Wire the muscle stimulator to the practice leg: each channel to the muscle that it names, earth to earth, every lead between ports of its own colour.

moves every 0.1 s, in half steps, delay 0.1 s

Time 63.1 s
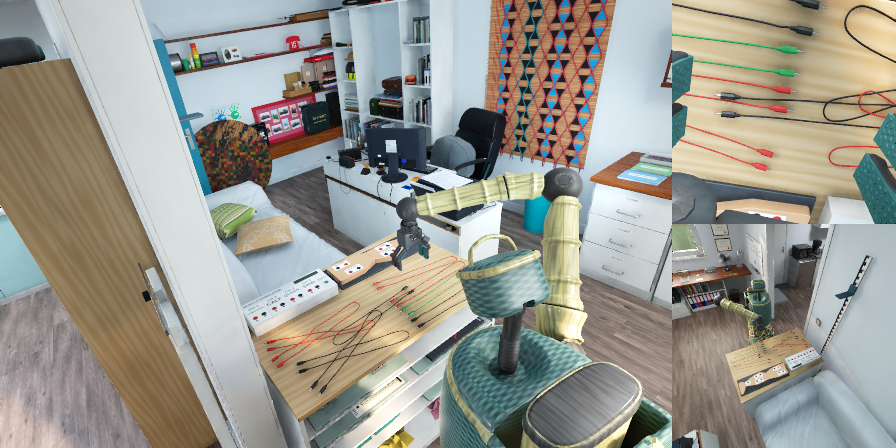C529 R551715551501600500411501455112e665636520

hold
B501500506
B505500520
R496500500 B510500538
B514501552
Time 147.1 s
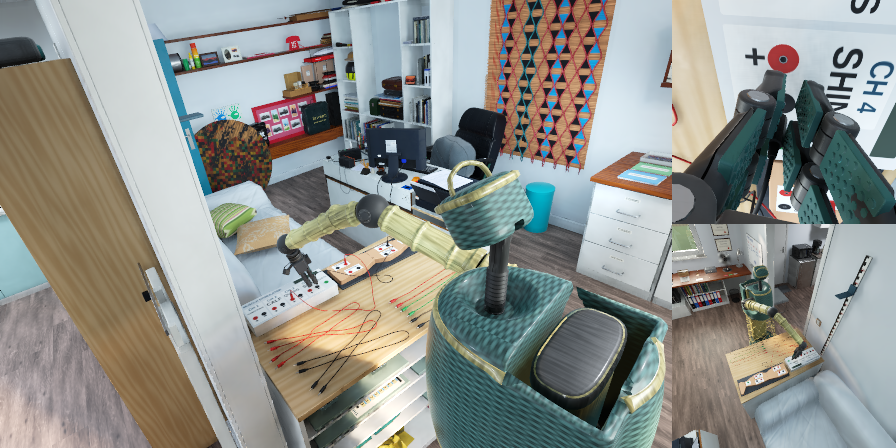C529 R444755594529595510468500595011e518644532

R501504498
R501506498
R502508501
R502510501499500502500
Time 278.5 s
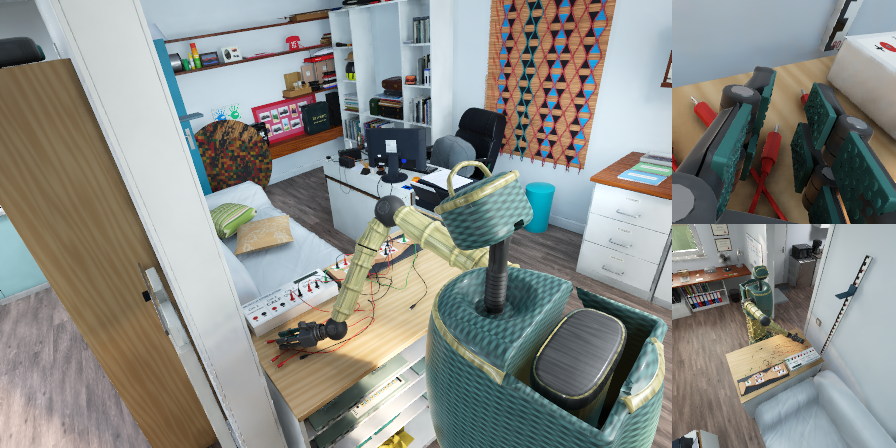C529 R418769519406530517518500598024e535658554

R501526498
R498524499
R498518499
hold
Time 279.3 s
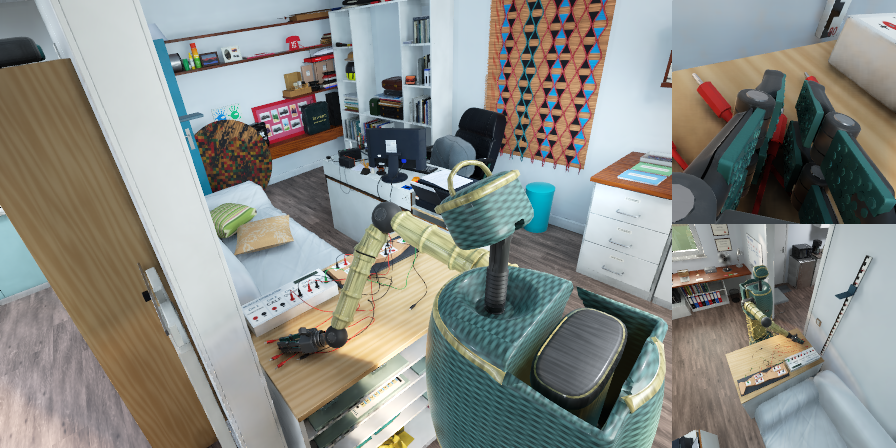C529 R418774518407529521522501598011e531663553

hold
hold
R508490502500504496500
R520472502500510491500
R538450510497518485500e510418482
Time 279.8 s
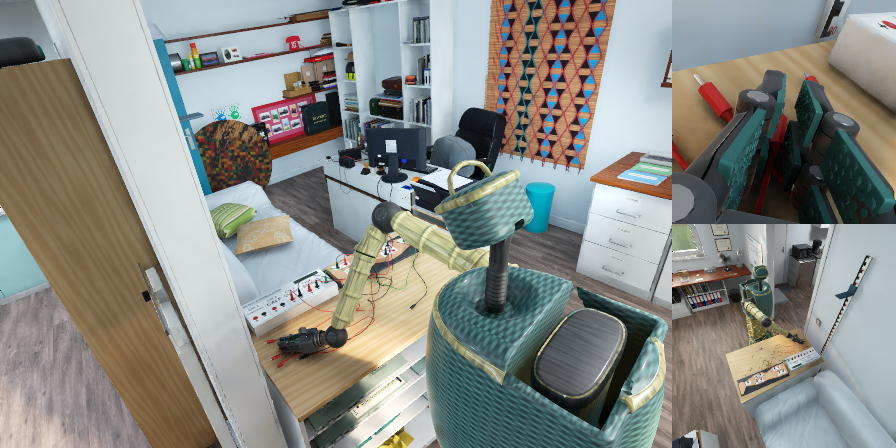C529 R419773519408531523524500597011e532659552

R558440518494524481500e520396481
R571442532493528480500e531396485
R574452543491528479500e539406487
R575462550489528478500e544414490
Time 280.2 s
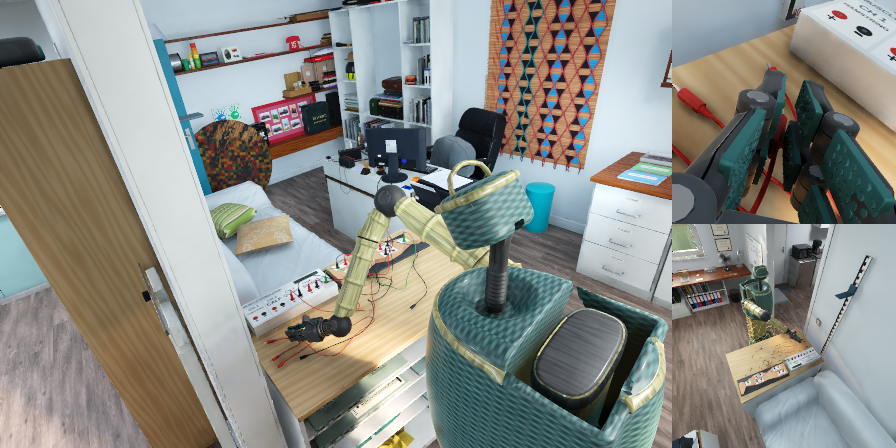C529 R430762523416542535538500592011e536643550

R576464553489530478500e546420491
R577466556488530480500e547424489
R577472559486528481500e552432492
R575474562486528481500e554436493
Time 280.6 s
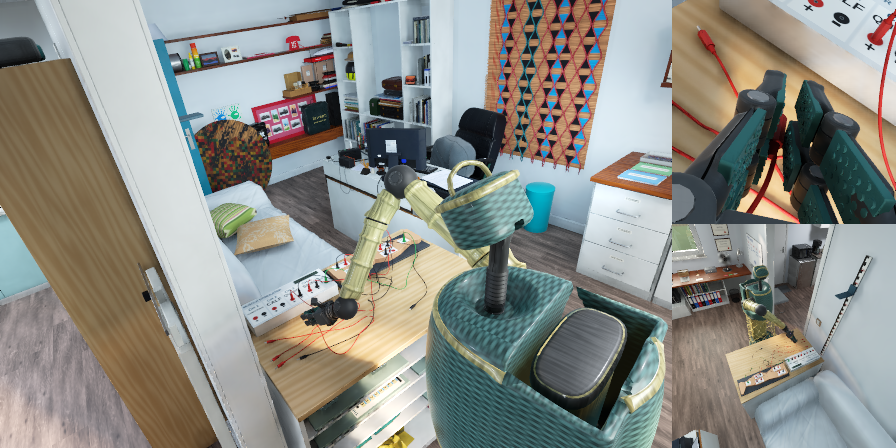C529 R446755534432557546557500582011e546626548

R575476567485530482500e553440491
R572478567485530482500e551444490
R573480570484528484500e553448491
R572480572483528486500
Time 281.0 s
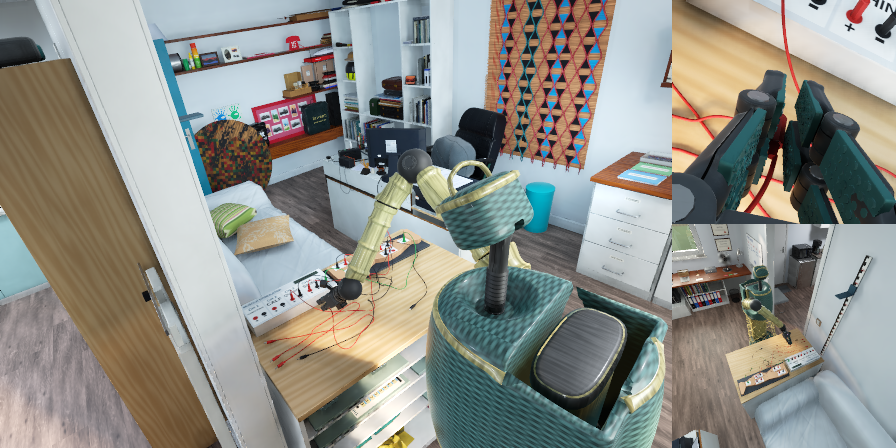C529 R462750548450570552572500569011e558614547

R571482574481530485500
R571484574481530485500
R570486575480528487500
R569488577481528489500
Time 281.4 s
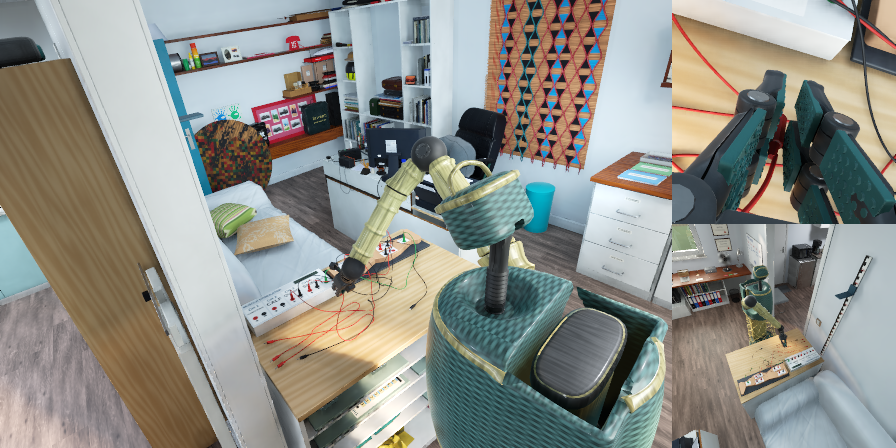C529 R478746564469581550585500552011e570605546

R570488580480528491500
R570490580479528493500
R567490581479528493500
R567492581479528493500
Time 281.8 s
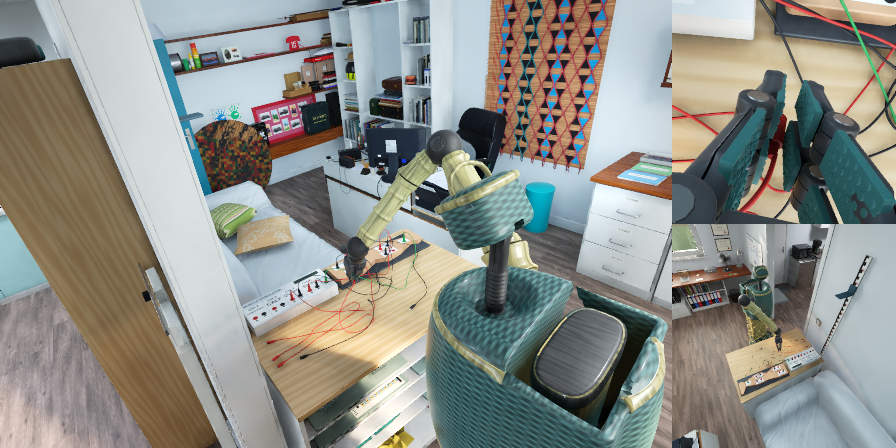C529 R493744580484590542594501533011e584603550

R567492582478528495500
R566494584477528496500
R566496584479528497500
R564498583479528497500
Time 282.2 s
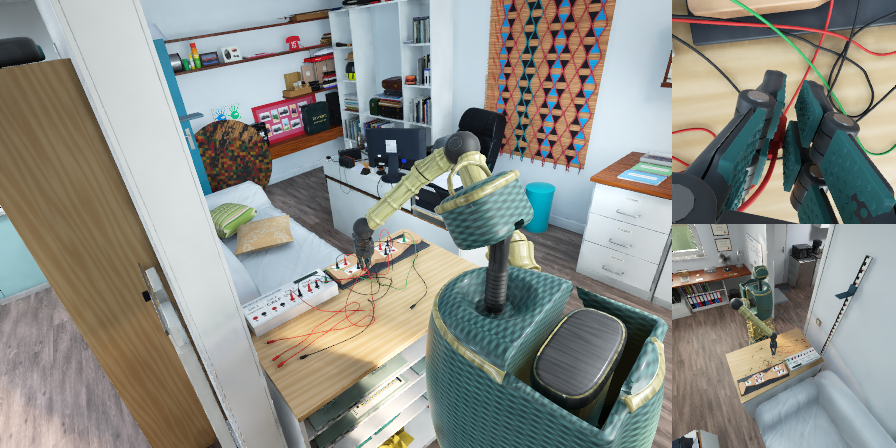C529 R508742599495596528599502513011e601610560

R561498584478528499500
R560498586479528500500
R562500587480526503500
R559502587479526505500
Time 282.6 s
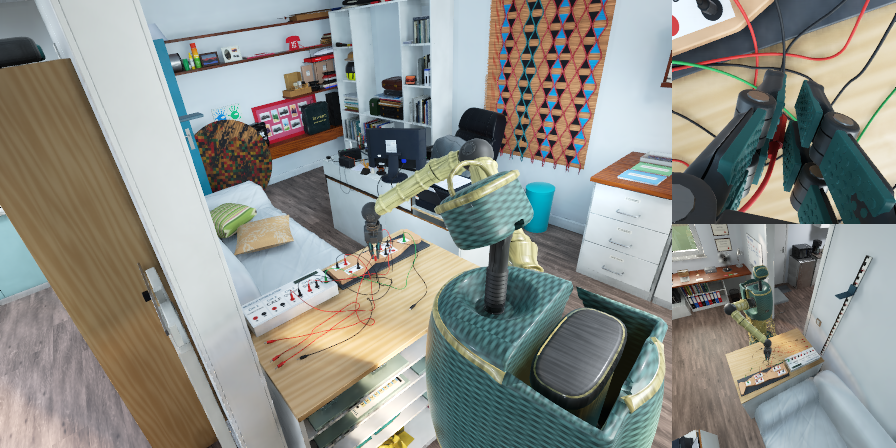C529 R521742617500599512600501491011e615621568

R557504586479528505500
R554506589479528505500
R551508590481528506500
R551514590480528507500
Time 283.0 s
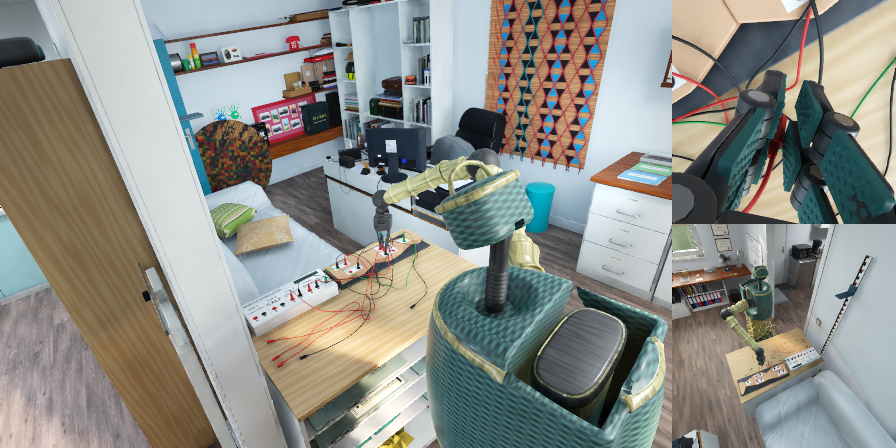C529 R534743636497600496596502471011e623634574

R547516588481528510500
R538522580483528511500
R527526567484526509500
R516524545489520508500
